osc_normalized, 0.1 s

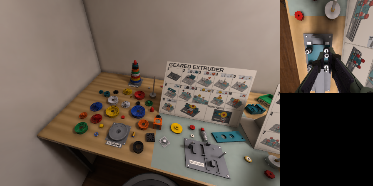R 505 -602 77, 0 0 -100, 100 0 0, 10. Base. Camera 238 21 522, 73 18 -65, 24 -97 0

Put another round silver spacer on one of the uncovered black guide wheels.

[-0.003, 0.000, -0.017, 0.000, 0.000, 0.000, 0.88, 0.000, 0.000, 0.000]
